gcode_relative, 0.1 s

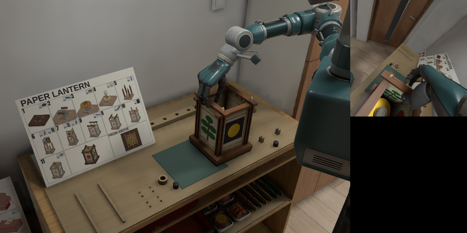R 423 -152 237, 2 2 -100, 45 89 2, 27, tips 16 25 125, 24 67 125, 6 67 125, -10 42 57, -22 41 52. Base. Camera 49 780 881, 39 -71 -58, -88 -48 0

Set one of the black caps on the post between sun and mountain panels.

G91 G1 X0.0 Y0.0 Z0.0 A0.0 B0.0 C0.0 S31.7
M100 (ring) 0.1 -0.1 2.4
M100 (little) -0.5 0.4 1.2
